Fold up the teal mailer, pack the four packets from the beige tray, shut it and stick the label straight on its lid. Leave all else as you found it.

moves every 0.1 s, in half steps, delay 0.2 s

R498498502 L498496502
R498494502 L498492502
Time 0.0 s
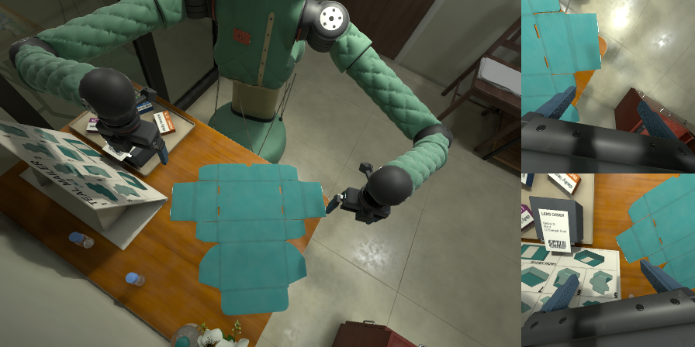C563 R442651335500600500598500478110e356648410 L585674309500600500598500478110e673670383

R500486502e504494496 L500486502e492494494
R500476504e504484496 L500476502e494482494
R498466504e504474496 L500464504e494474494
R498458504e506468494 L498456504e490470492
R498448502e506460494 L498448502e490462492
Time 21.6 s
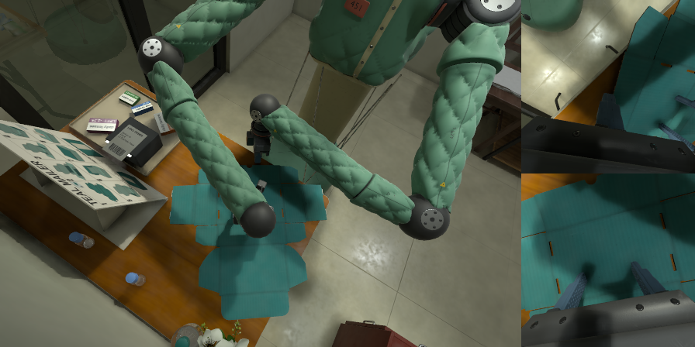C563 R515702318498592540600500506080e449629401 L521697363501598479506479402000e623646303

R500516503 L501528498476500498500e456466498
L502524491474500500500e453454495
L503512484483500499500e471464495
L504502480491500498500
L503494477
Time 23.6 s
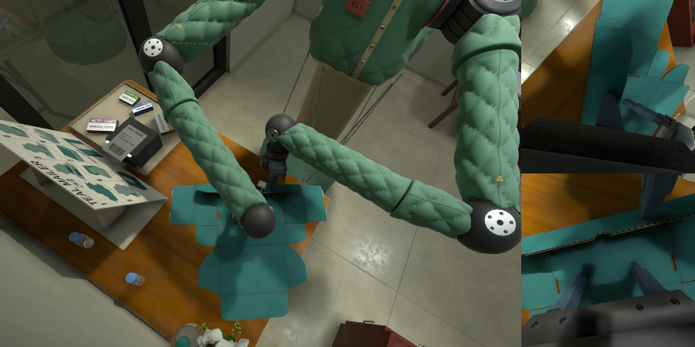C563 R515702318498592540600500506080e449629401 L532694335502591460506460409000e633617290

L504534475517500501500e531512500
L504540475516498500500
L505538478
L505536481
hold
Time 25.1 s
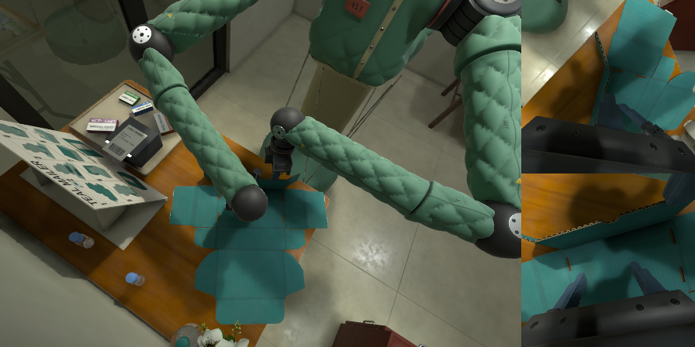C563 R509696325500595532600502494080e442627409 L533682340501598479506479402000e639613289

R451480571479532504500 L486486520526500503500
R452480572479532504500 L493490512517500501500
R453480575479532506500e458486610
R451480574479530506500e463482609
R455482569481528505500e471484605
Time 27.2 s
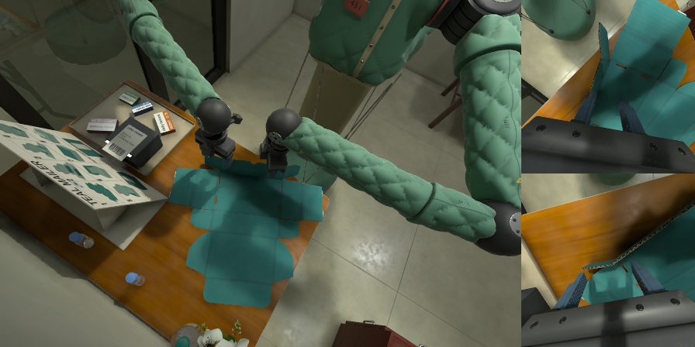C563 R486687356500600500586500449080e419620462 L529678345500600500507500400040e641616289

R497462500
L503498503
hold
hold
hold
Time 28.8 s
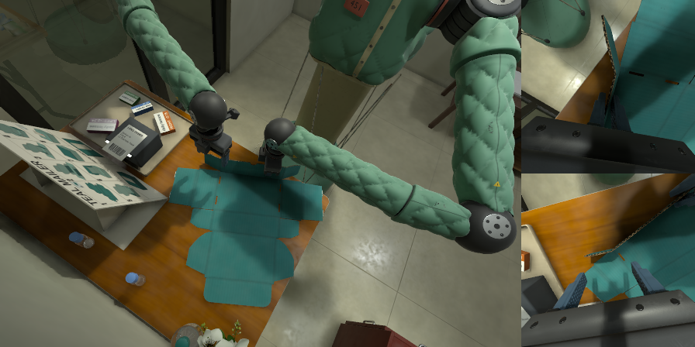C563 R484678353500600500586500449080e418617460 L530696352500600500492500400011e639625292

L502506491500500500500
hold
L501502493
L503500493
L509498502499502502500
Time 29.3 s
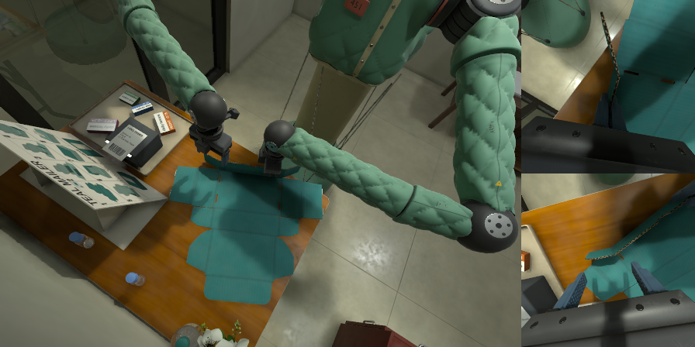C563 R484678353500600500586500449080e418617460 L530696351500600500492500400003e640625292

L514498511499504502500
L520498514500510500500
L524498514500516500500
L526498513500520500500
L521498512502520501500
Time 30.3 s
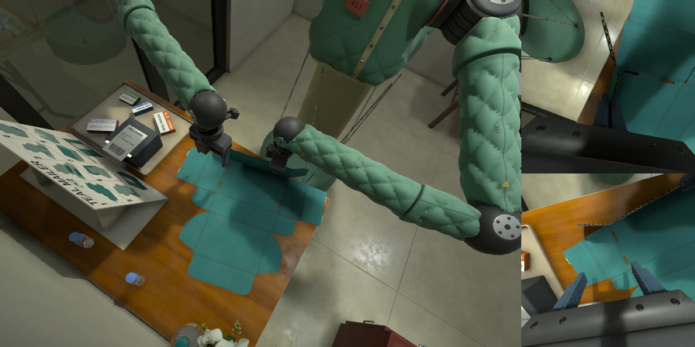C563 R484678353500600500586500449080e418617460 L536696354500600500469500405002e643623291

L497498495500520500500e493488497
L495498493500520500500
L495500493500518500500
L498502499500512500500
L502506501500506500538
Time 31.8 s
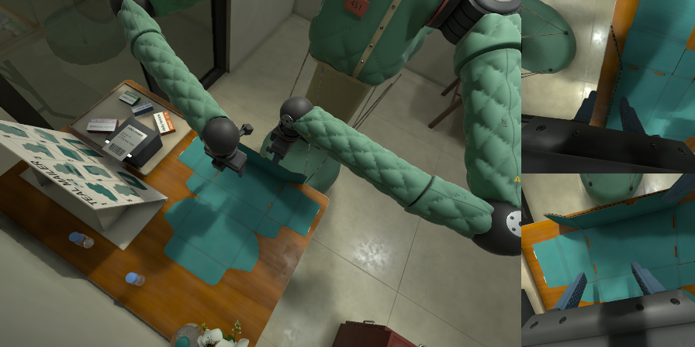C563 R499684346511598519586500449080e423621444 L537683360494600492449490414040e640614289

R532540469517500488500 L501522540485500509500
L503506515e490504502
L505498504499500502500
hold
hold
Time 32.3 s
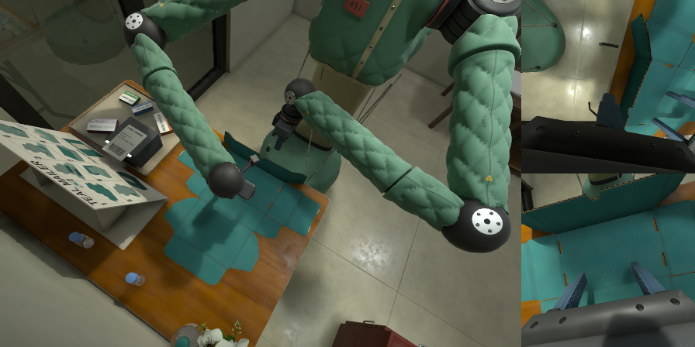C563 R508695338521591536586500449080e433631427 L537686370488597479450476417000e628618291

hold
hold
hold
L501498498
hold
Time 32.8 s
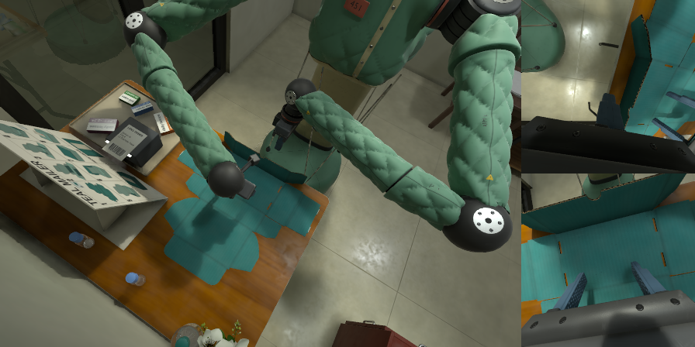C563 R508695338521591535586500449080e433631427 L537686370487597479451475417000e628618291

R503498500
hold
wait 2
R502514501 L497524495493498502500
R502530501 L493544487488498506500
R502528501 L495532491491500505500
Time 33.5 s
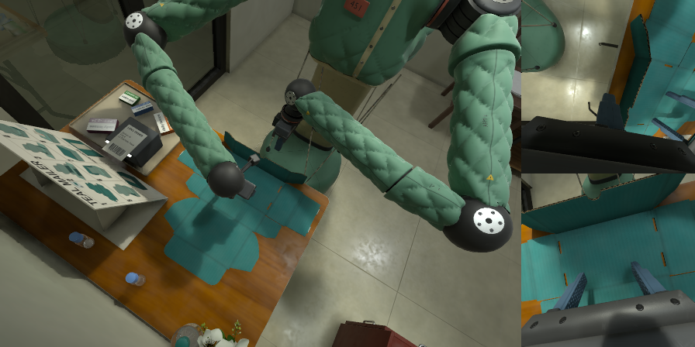C563 R508695338521591535586500449080e433631427 L537686370487597479451476417000e629617291

R502516501
R502512501 L503498500
R502512501 L504498501
R503514500
R503516500 L501498496499500502500
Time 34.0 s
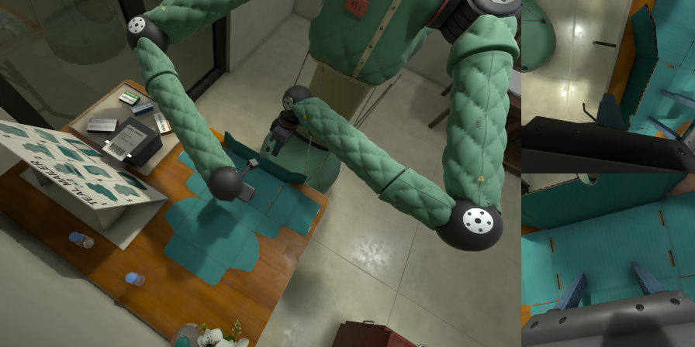C563 R508701338521591535586500449080e434634427 L535693368485595473452469418000e628621292

R502518501 L491492470493500505500
L482486439488500508500
L486488425489500507500e534468486
L497494423492500504500e541470487
L502506422e547480489
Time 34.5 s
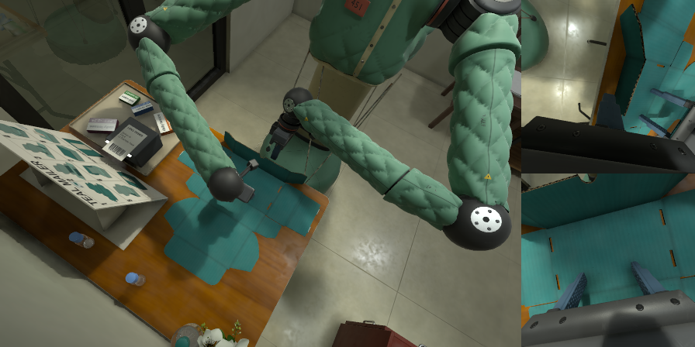C563 R508702338521591535586500449080e435634427 L534691362482593469453464420000e630618291

L501516429497500503500e545488492
L496520445e531500497
L492518465500500500500e510502500
R503518503499498502500 L489518478507498495500e503504500
L489520481515498491500
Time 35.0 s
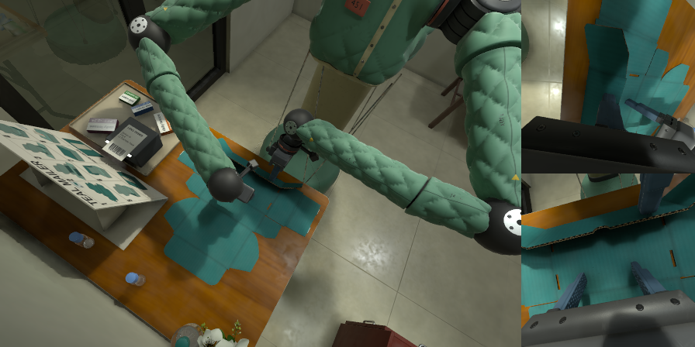C563 R508702338521591536586500449080e435634427 L533694343479591465454459421000e640614289

L491528482516500490500
R503518505 L493534484512500492500
L496526489
L496522489501498498500
L496522489500498500500
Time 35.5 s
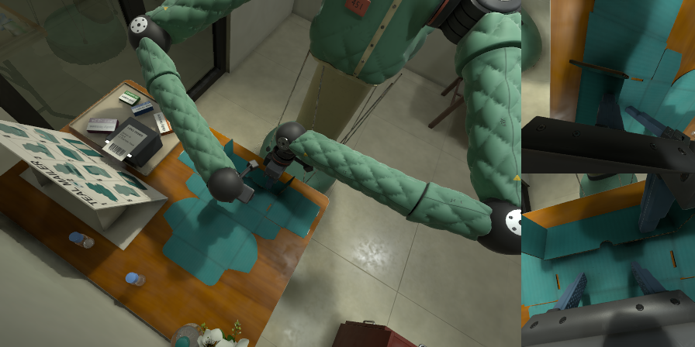C563 R507702337521591535586500449080e435634427 L531698340485596475451471418000e641614289

L499514492499498502500
L514482501489498507500
L534444509484498507500
L555420508497498500500e543454488
R505516507497498503500 L562418493516500490500e564442487
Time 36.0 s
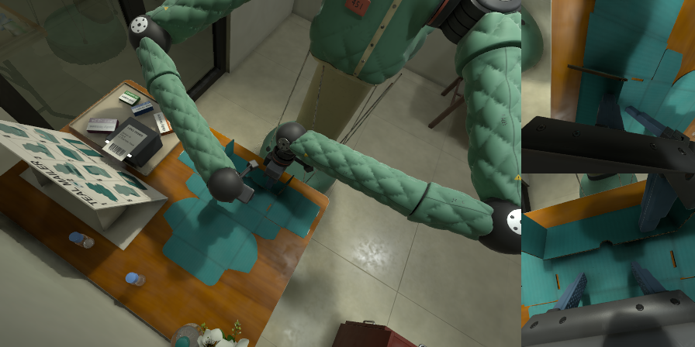C563 R507702337521591535586500449080e435634427 L531698340485596476451472417000e642614289

R508502512485498509500 L555432457525500484500e580444490
R511490519475498516500 L537454425528500484500e575458496
R507480526469498519500 L502476412523500488500e537474499
R500474528467498519500 L472488408515500491500e498484499
R494480533467500519500 L452500413511500493500
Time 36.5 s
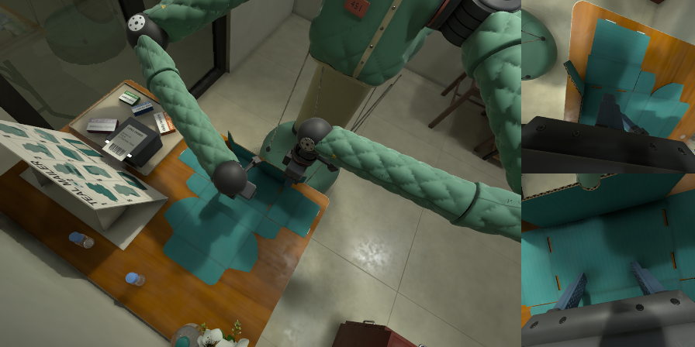C563 R508702338517594529586500449080e433633430 L543681334490598483450480415000e659601286

R488486537467500519500e478486549 L445502409508500493500
R488490537469500519500e480486548 L441504414508500493500
R490492538468500520500 L436506417509498495500
R495498537466500519500 L424510428
R502504535468500518500 L417512441501500498500
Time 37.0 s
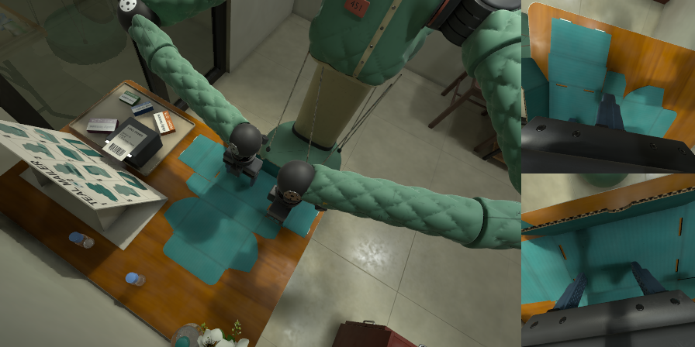C563 R506697347498600497586500449080e426628443 L532680307499600497449497414000e654598286

R508510535469500519500 L408514452e402516511
R509512530469500519500 L405514459e398516515
R509514520480498512500 L402514462e394518520
R505512507 L404514463e395522525
R503514500 L402516459e390524532
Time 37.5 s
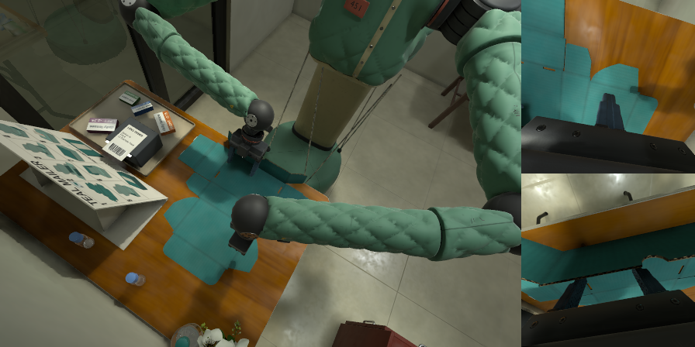C563 R506699356481593468586500449080e424632456 L509684291501600501450501414000e633601287

R503512500 L402516459e385524538
R502514501 L406518460e385526544
R502516501 L407520459e383530552
L412530452e376536562
L425538450e386536568
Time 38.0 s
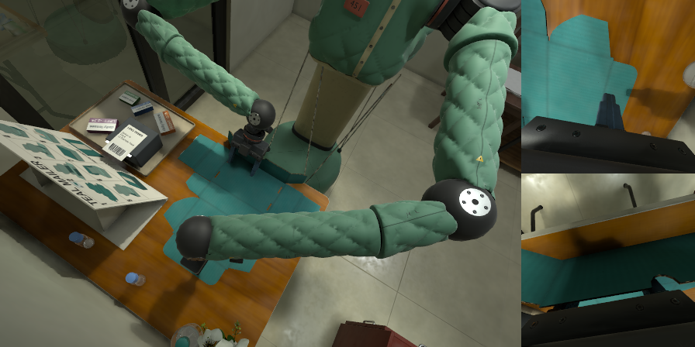C563 R507702357479591465587500450080e424633457 L483688279501600501450501414000e606605295

L455526466
R503516503
L503498500
hold
L499500504499500502500
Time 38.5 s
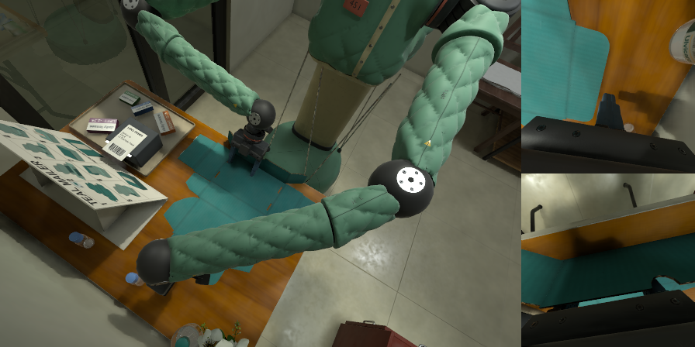C563 R507702357479591464587500450080e424633457 L468695270501600501450501414000e586610305

L479516516499502502500
L463530527499504502500
L470532525
L492520509
L505514504
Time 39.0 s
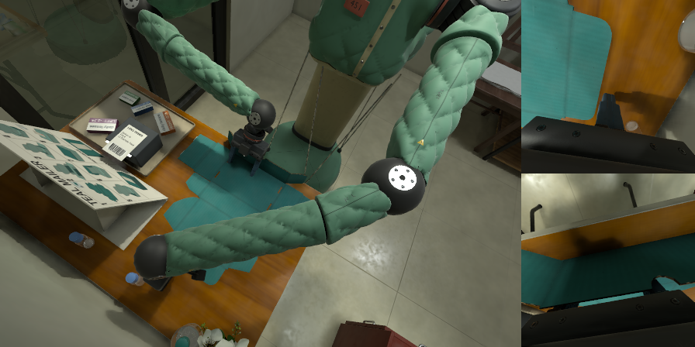C563 R507702357479591464587500450080e424634457 L463699273500600500448500414000e582613308

L506512505
L508506512
L512500517
L511500514
hold
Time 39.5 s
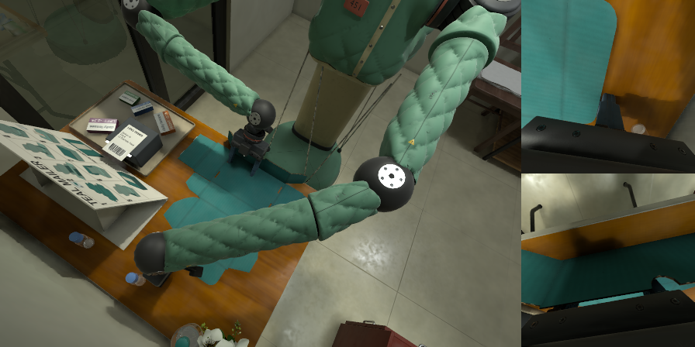C563 R507702357479591464587500450080e424634457 L463703275500600499448499414000e581615309

L505494509
L505488509
L507478511505500497500
R500516500 L509472515509500495500
L511470519513500493500
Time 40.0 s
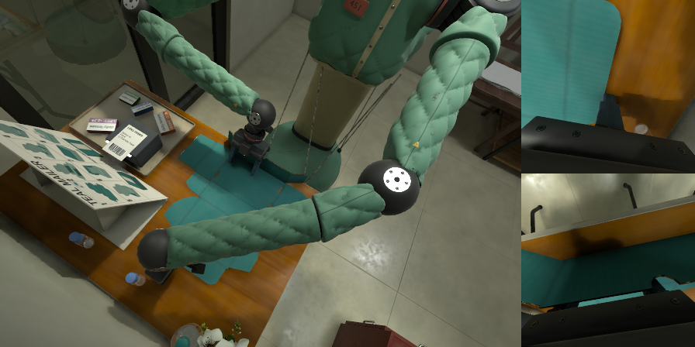C563 R507702357479591464587500450080e424634457 L463702276499600498448498414000e583615308

L512470523515502491500e476498517
L514474527513502493500e483496512
L518476532512500494500
L524478543511500493500
L530484552511500493500
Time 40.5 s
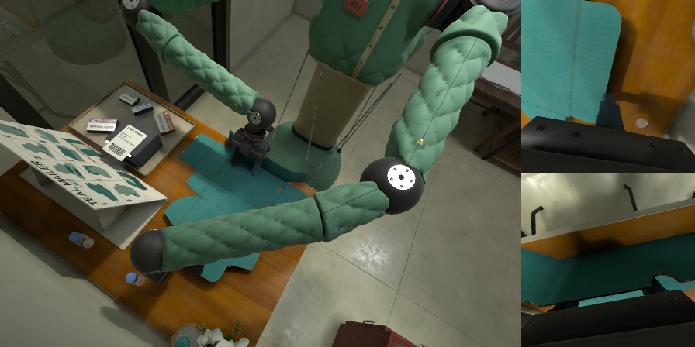C563 R507702358480591465587500450080e424633457 L465695277504600506448507415000e583611307

L535492559
L533498552508500496500
L507508513e480510512
L480510471
L468504451504502498500
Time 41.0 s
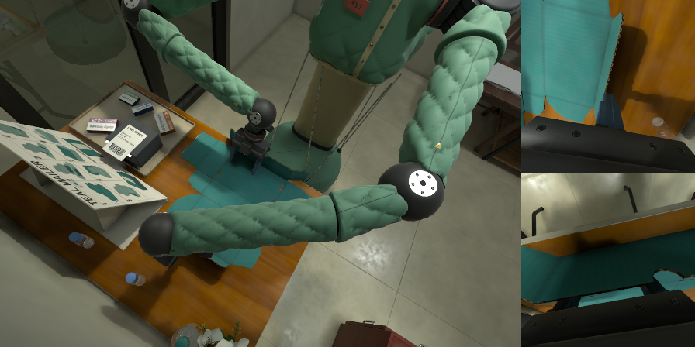C563 R508702358480592465587500450080e424633457 L471689288506599510449512415000e590610303

L471486456
L493472484
L512468510499500502540
L516478515499500502540
L506490505500500500540
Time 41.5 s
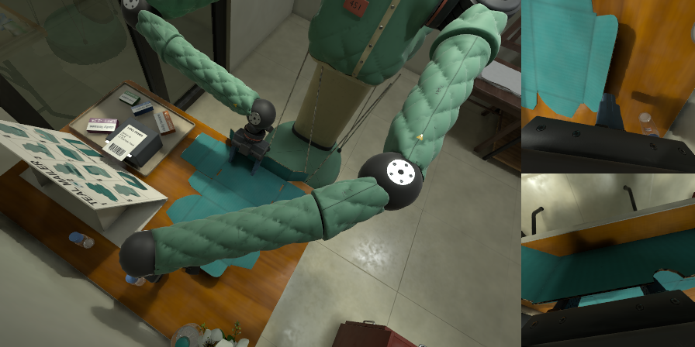C563 R507702358480592465587500450080e424634457 L465688280508599513449516416000e581609308

L500498503500500500540
L500498500500500500520
L503498500
L503500503
L505520504
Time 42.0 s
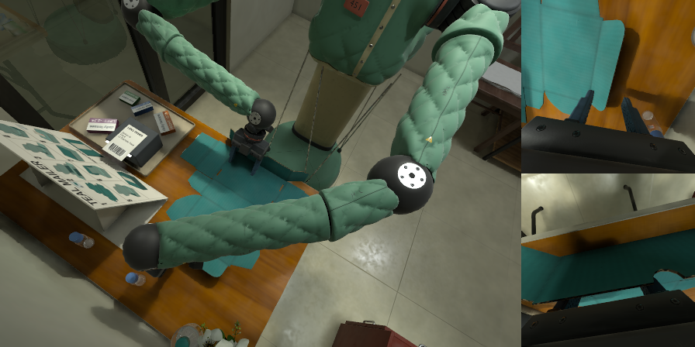C563 R507702358480591465587500450080e424634457 L467685282508599513448515416050e584608306

L505540504
L505552507e478528521
L507546508
L511522514500500500500
L520498524501500498500
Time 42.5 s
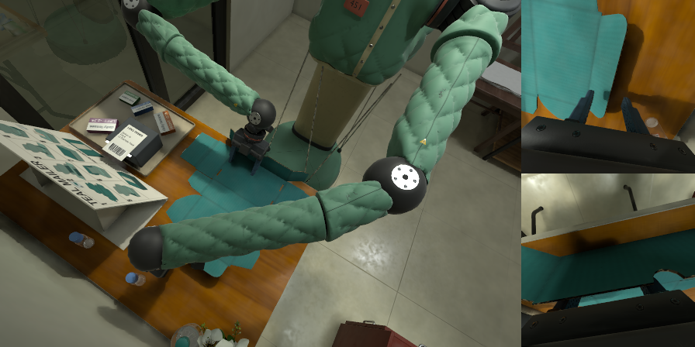C563 R507702358480591465587500450080e424634457 L467693282508599513449515416050e583611307

L521484528
L520484529503500500500
L513490518
hold
hold
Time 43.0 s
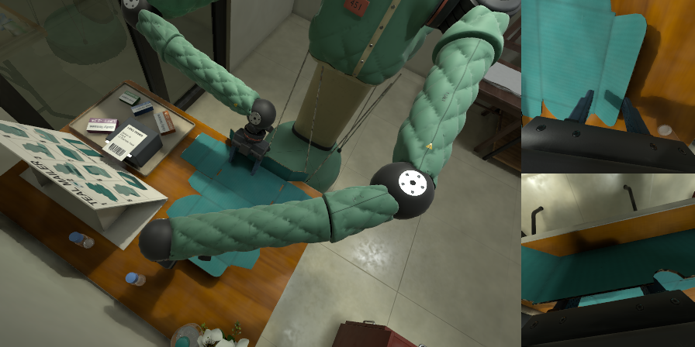C563 R507702358480591465587500450080e424633457 L471694288508599514449516416050e588612304

L503500503501500498460
L503498503501500498460
L503498503500500500460
L503502505500500500467
hold
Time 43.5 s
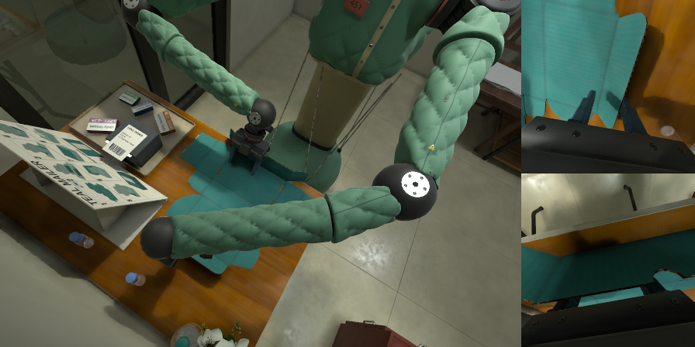C563 R507702358480591465587500450080e424633457 L471694289509599514449517416033e589612304

hold
L502498501
hold
L499496492
L501462496497500503500
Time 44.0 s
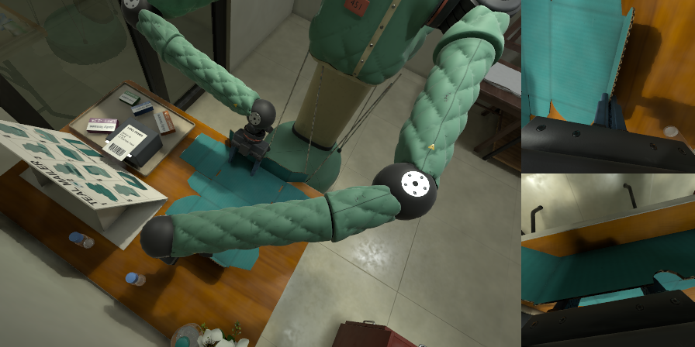C563 R507702357479591465586500450080e424634457 L472693290510598516449519416002e588612304

L506422502499500502500e503464490
L510400510499500502500e507452485
L515398520499500502500e513456484
L520404529500500500500e518464487
L525408536503500500500e521464486
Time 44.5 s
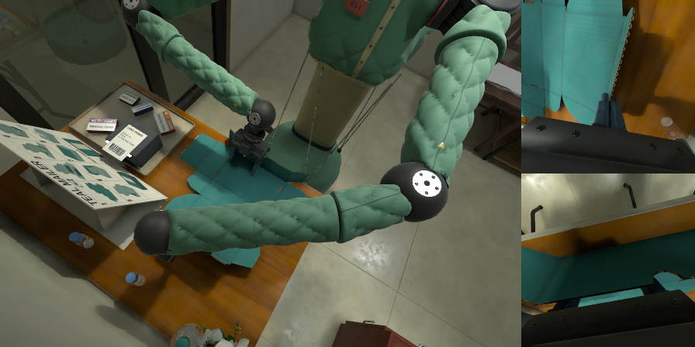C563 R507702357479591465586500450080e424634457 L472684291511598518449521416002e591606302

L530412545504500498500e521466486
L534418553504500498500e521470486
L539428560504500498500e526480487
L543434565507500498500e524486489
L546444573508500496500e526490490
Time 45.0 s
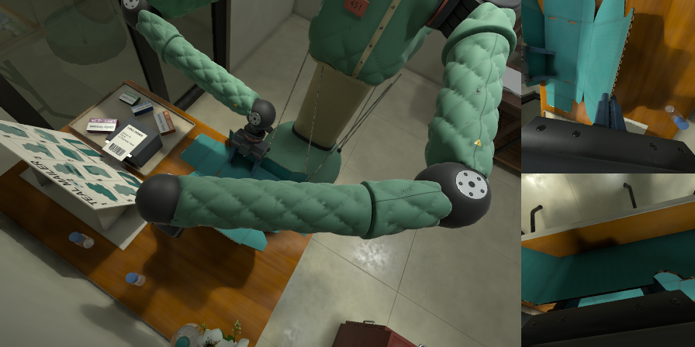C563 R507702357479591464587500450080e424634457 L479659302512597519450522417002e599595296

L546456573e523492490
L529476547
L512492517
hold
hold
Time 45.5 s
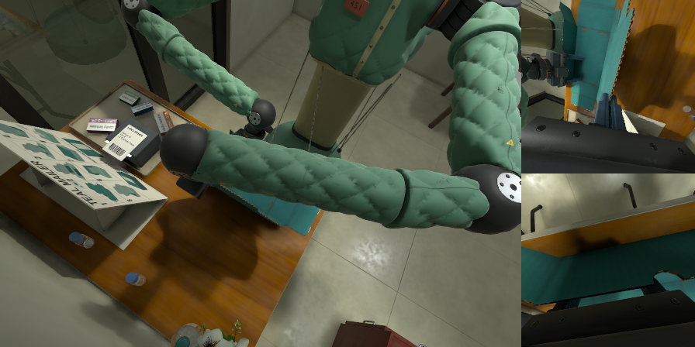C563 R507702357479591464587500450080e424634457 L489646318513597521450525417002e607590293

L503502503503500500514
L503502503503500500508
hold
hold
L503500503500500500497
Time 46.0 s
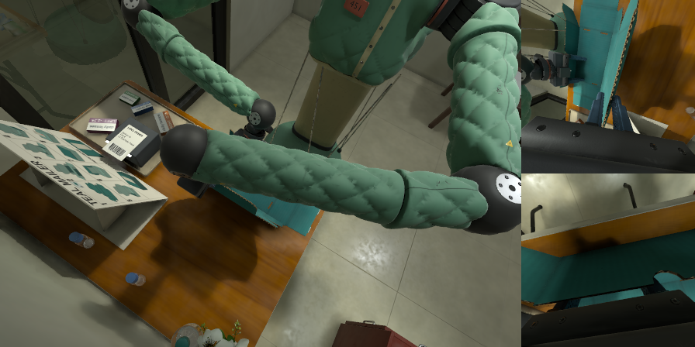C563 R507702357479591464587500450080e424634457 L489647319514596523450527418016e607591293

L501520511
L502548522501500498503
L502568532
L498568537503500500540
L489538540502500501540e478524511
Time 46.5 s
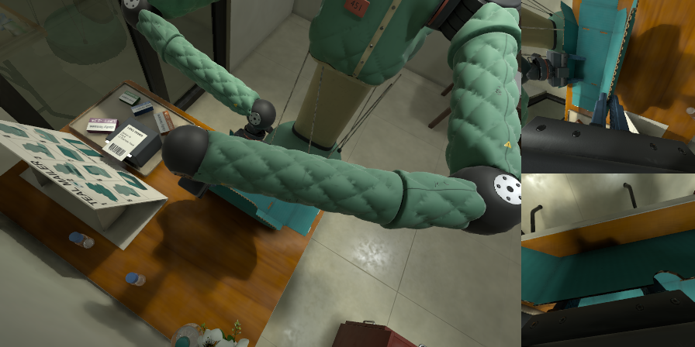C563 R507702357479591464586500450080e424634457 L489650319514597522450526417008e607592293

L485510541502500501540
L482494542500500500523
L481496539500494497500
L471500533500462487500
L463506524502428476500e443510526
